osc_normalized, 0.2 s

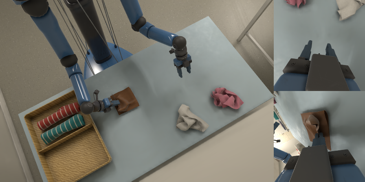R 540 -99 25, 5 72 -69, -5 -69 -73, 3. L 601 357 101, 50 0 -86, -1 -100 0, 50. Base. Camera 932 -107 1318, -29 12 -95, 49 87 -4

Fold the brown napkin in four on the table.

[0.003, 0.012, 0.010, 0.000, 0.000, 0.000, 0.62, 0.000, 0.000, 0.000, 0.000, 0.000, 0.000, -0.06, 0.000, 0.000, 0.000]
